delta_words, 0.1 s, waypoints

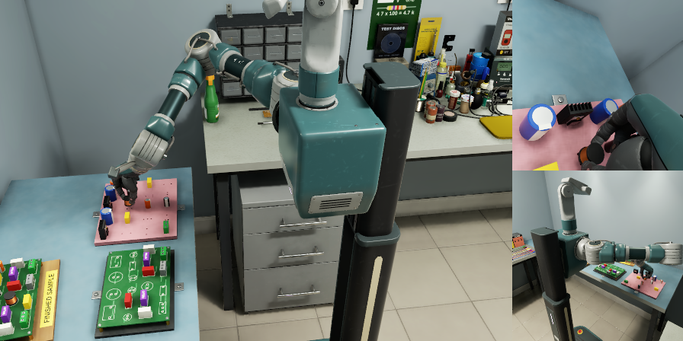R -355 848 1106, 0 100 1, -80 0 60, 7, tips 15 31 124, 15 62 125, 6 44 70, -10 40 61, -21 39 56. Base. Camera 885, 0 56 83, 100 0 0

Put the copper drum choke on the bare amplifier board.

R up 14 tipaway 0 close 7t501518494i503484494m500500498r500500498l500500499 B500499500
